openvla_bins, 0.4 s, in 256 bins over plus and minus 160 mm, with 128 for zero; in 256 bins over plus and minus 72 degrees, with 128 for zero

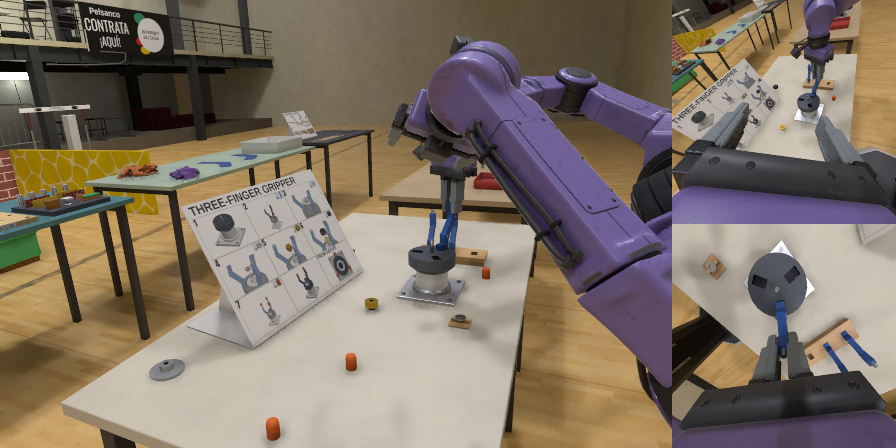R 265 -39 1038, 4 96 29, -57 -21 79, 15. L 137 -114 677, -3 13 99, 93 36 -2, 94. Base. Camera 1242, -5 -96 -28

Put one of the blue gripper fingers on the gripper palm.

128 135 130 128 128 128 0 128 128 128 128 128 128 255 128 128 128
